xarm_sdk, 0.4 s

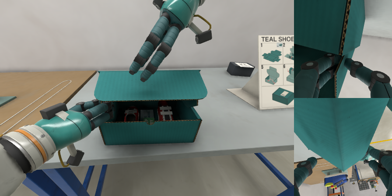R 443 11 996, -11 58 -81, -99 -3 12, 95, tips 0 -57 146, 12 56 147, -12 56 147. L 442 112 897, 94 -32 -16, 30 95 -11, 0, tips 0 10 144, 12 -4 145, -12 -6 146. Base. Head 0 32. Camera 198 0 1061, 85 0 -52, 0 -100 0
right.set_servo_cartesian([442.9, 10.9, 996.2, 171.7, 35.2, -93.4])
right.set_gripper_position(643)
right.move_thumb(0.0, -56.9, 145.7)
right.move_index(11.5, 55.6, 146.8)
right.move_middle(-11.5, 55.7, 147.0)
left.set_servo_cartesian([442.0, 111.7, 897.4, -143.9, 78.9, -162.2])
left.set_gripper_position(0)
left.move_thumb(0.0, 9.7, 144.4)
left.move_index(11.5, -4.2, 144.9)
left.move_middle(-11.5, -6.2, 145.7)
base.move(0.0, 0.0, 0.0)
head.move(0.0, 31.6)

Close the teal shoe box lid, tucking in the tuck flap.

right.set_servo_cartesian([443.3, 16.8, 994.6, 171.1, 34.9, -92.9])
right.set_gripper_position(646)
right.move_thumb(0.0, -57.1, 145.7)
right.move_index(11.5, 56.0, 146.7)
right.move_middle(-11.5, 56.1, 147.0)
left.set_servo_cartesian([442.9, 112.6, 894.8, -146.5, 78.6, -164.7])
left.move_thumb(0.0, -3.4, 138.4)
left.move_index(11.5, 17.7, 130.1)
left.move_middle(-11.5, 5.7, 140.6)
base.move(0.0, -0.1, 0.0)
